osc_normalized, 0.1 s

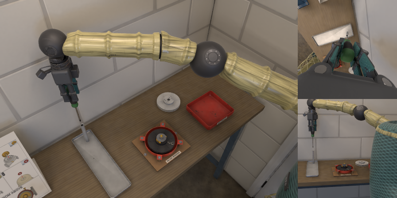R 999 43 330, 0 0 -100, 49 -87 -1, 27. Base. Camera 462 503 1042, 28 -59 -76, -91 -42 0

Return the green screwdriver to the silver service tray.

[-0.005, -0.001, -0.054, 0.000, 0.000, 0.000, 0.69, 0.000, 0.000, 0.000]
